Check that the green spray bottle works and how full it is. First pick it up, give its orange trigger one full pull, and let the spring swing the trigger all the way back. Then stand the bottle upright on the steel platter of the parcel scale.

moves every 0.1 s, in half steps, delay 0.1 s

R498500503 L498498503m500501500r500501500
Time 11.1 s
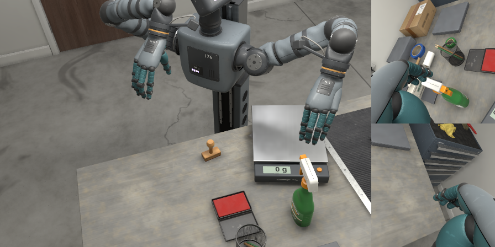C547 R461697478500600500449500414096t515488623i521606624m504606625r487607622l472604602e425673540 L565704436500600500551500586096t515512623i521394624m504394625r487393622l472396602e598684512

L498500499498506499500t500494501i500506501m500506500r500506500l500504502
L497500489497516498500t500489501i500511501m500512500r500512500l500509504
L493502476497530498500t500488501i500512501m500512500r500512500
L492504466495540497500t500488500i500512500m500512500r500512500l500504502
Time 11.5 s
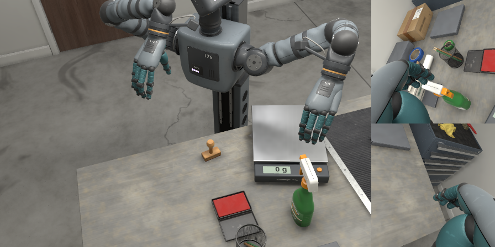C547 R461697478500600500449500414096t515488623i521606624m504606625r487607622l472604602e425673540 L564704434501600499558501581085t515503624i521404626m504403625r487403622l472402605e598685510

L491506458493544496500t500488500i500511500m500512500r500512500l501506503
L491506458491544495500t500493500i500504500m500506500r500506500l501509503
R500498504 L490508460493544496500t500488500i500504500m500503500r500505500l500510502
L491508463493546496500t500499500i500502500m500502500l500504501
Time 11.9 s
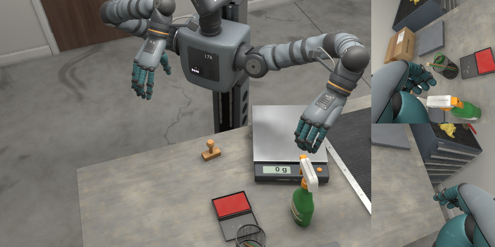C547 R461697478500600500449500414096t515488623i521606624m504606625r487607622l472604602e425673540 L562706424503600493582502558061t515491624i521414626m504415625r488415622l473412609e594687498

L492510466491546495500t500499500i500504500m500504500r500503500l500503500
L492512468491544495500t500489499i500506500m500504500l500502500
L495514476493540496500t502474496i500513499m500507499
L496516486495532497500t500502500i500499500m500501500
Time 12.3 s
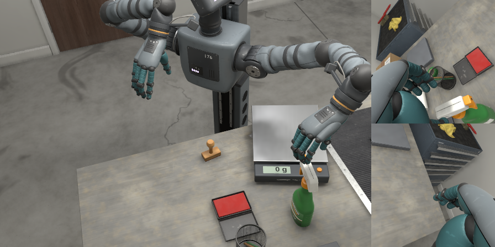C547 R461697478500600500449500414096t515488623i521606624m504606625r487607622l472604602e425673540 L561708416502599488596501527046t515481624i521421626m504419625r488418622l472416609e585686486

R500500504 L497512496497520498500i500495500m500498500
L499504502
hold
Lt500502500
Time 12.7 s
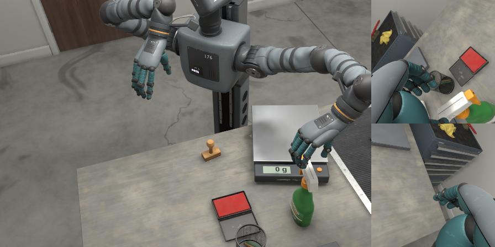C547 R462697478500600500449500414096t515488623i521606624m504606625r487607622l472604602e425673540 L561710414502599485599501515052t515486624i521419625m504419625r488418622l472416609e581686481

hold
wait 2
L498498508
hold
hold
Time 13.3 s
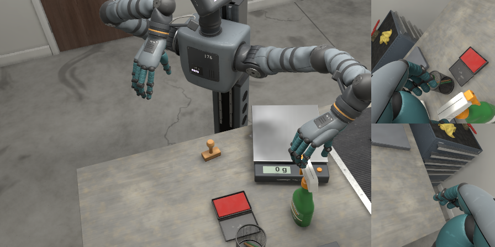C547 R461697478500600500449500414096t515488623i521606624m504606625r487607622l472604602e425673540 L560710414502599485599500515054t515487624i521419625m504419625r488418622l472416609e581686481

hold
L499524502500498500500t500495500i500505500m500505500r500505500l500504500
L499550497500496500500
L501558498500496500500t500495500i500505500m500505500r500505500l500504500
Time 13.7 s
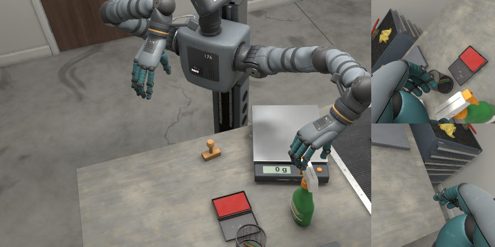C547 R461697478500600500449500414096t515488623i521606624m504606625r487607622l472604602e425673540 L560714414502599486599500516049t515485624i521421626m504421625r488421622l472419609e582687482

L501554498t500496500i500505500m500505500r500505500l500504500
L500542500t500496500i500505500m500505500r500505500l500504500
L499528502t500496500i500505500m500505500r500505500l500504500
L498514503t500496500i500505500m500505500r500505500l500504500
